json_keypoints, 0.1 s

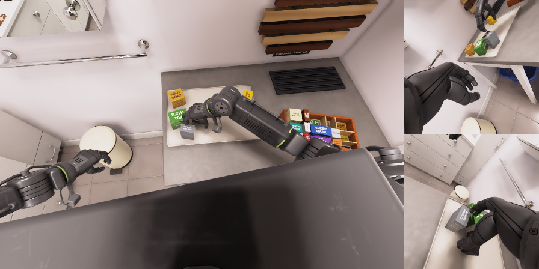R 425 -52 116, -1 0 -100, 46 89 0, 66, tips 12 0 104, 20 78 105, 5 78 106, -8 34 55, -18 33 50. L 323 284 140, 8 -6 -99, -78 61 -10, 12, tips 13 -26 105, 20 -52 105, 6 -51 105, -9 -34 56, -18 -33 50. Base. Head -12 66. Camera 111 -10 729, 40 -8 -91, -20 -98 0
{"right": {"points": [425.4, -51.8, 236.4, 404.7, -90.2, 116.6, 444.6, -14.0, 116.2], "thumb": [12.5, -0.4, 104.4], "index": [20.0, 78.2, 105.4], "middle": [5.1, 78.4, 105.6], "ring": [-8.0, 33.8, 55.3], "little": [-18.1, 32.8, 50.4]}, "left": {"points": [313.2, 291.8, 259.6, 310.5, 294.3, 138.5, 335.9, 274.4, 141.9], "thumb": [12.5, -26.5, 104.5], "index": [20.1, -51.8, 104.8], "middle": [5.7, -51.2, 105.1], "ring": [-8.6, -33.7, 55.6], "little": [-18.3, -33.0, 50.0]}, "base": [0.0, 0.0, 0.000], "head": [-0.202, 1.151]}

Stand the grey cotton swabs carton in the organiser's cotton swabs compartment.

{"right": {"points": [431.7, -15.9, 229.7, 416.1, -56.5, 109.9, 447.8, 23.4, 109.5], "thumb": [12.5, -0.3, 104.5], "index": [19.9, 78.4, 105.4], "middle": [5.0, 78.5, 105.6], "little": [-18.0, 32.8, 50.5]}, "left": {"points": [313.1, 291.9, 259.5, 310.6, 294.4, 138.5, 335.7, 274.6, 141.8], "thumb": [12.6, -26.3, 104.1], "middle": [5.7, -50.8, 104.4], "ring": [-8.6, -33.7, 55.7], "little": [-18.1, -33.1, 50.1]}, "base": [0.0, -0.1, 0.000], "head": [-0.202, 1.150]}
